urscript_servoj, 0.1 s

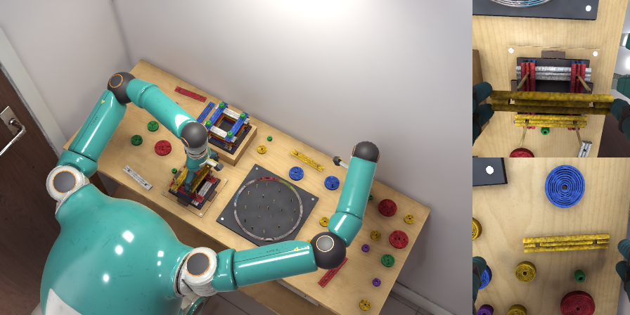R joints 121 84 -89 71 105 -89 14, 590 -438 70, 1 0 -100, 100 -1 1, 126, tips 0 -74 146, 12 72 147, -12 73 146. L joints 129 39 -65 112 -72 98 -76, 364 -29 123, 0 0 -100, -100 0 0, 115, tips 0 67 146, 12 -65 147, -12 -65 147. Torso joints 343. Base. Camera -192 -554 1612, 39 27 -88, 54 -84 -2
servoj([2.1161, 1.4596, -1.5537, 1.2396, 1.8251, -1.5599, 0.2418]) # right
rq_move(0) # right
set_thumb([0.000, -0.074, 0.146]) # right
set_index([0.012, 0.072, 0.147]) # right
set_middle([-0.012, 0.073, 0.146]) # right
servoj([2.2600, 0.6792, -1.1302, 1.9516, -1.2637, 1.7109, -1.3270]) # left
rq_move(22) # left
set_thumb([0.000, 0.067, 0.146]) # left
set_index([0.012, -0.065, 0.147]) # left
set_middle([-0.012, -0.065, 0.147]) # left
set_torso([0.343])
set_base([0.000, 0.000, 0.0000])

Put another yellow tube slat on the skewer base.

servoj([2.1181, 1.4600, -1.5533, 1.2399, 1.8245, -1.5622, 0.2423]) # right
set_thumb([0.000, -0.075, 0.145]) # right
set_index([0.012, 0.073, 0.147]) # right
set_middle([-0.012, 0.072, 0.146]) # right
servoj([2.2723, 0.6941, -1.1426, 1.9659, -1.2499, 1.6970, -1.3251]) # left
rq_move(52) # left
set_thumb([0.000, 0.059, 0.147]) # left
set_index([0.012, -0.059, 0.148]) # left
set_middle([-0.012, -0.058, 0.148]) # left
set_torso([0.342])
set_base([0.000, 0.000, -0.0001])
